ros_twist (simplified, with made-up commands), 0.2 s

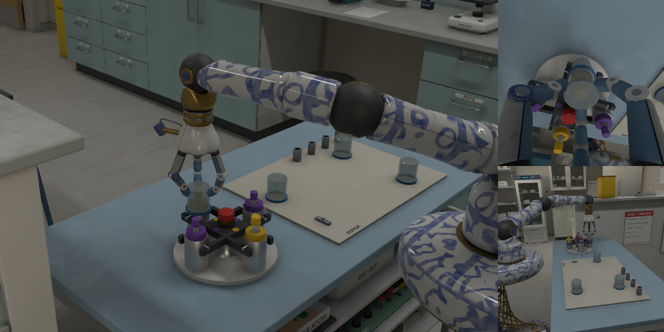R 575 326 132, 0 1 -100, -18 -98 -1, 40, tips 0 -27 145, 24 15 145, -25 15 145. Base. Camera -310 1124 764, 61 -66 -44, -72 -69 3

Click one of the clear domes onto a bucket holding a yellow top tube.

twist: {linear: {x: 0.000, y: 0.002, z: 0.045}, angular: {x: 0.00, y: 0.00, z: 0.00}}
gripper: {position: 0.026}
thumb: {thumb_x: 0.000, thumb_y: 0.000, thumb_z: 0.000}
index: {index_x: 0.000, index_y: 0.000, index_z: 0.000}
middle: {middle_x: 0.000, middle_y: 0.000, middle_z: 0.000}
cmd_vel: {linear: {x: 0.000, y: 0.000}, angular: {z: 0.00}}
